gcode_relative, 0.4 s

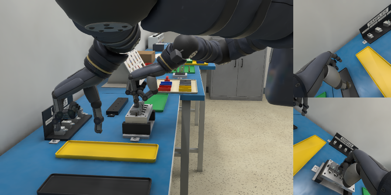R 487 -7 86, 17 11 -98, 93 32 20, 0, tips 21 43 81, 18 45 123, 6 43 74, -10 41 67, -22 39 59. L 478 271 110, 0 0 -100, -94 -33 0, 51, tips 15 -2 125, 15 -92 125, 7 -43 74, -10 -40 66, -21 -39 60. Base. Camera 73 739 331, 44 -86 -26, -89 -45 -1

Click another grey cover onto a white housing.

T1 G91 G1 X-1.4 Y9.0 Z24.1
T1 M100 (index) -1.1 3.3 1.1
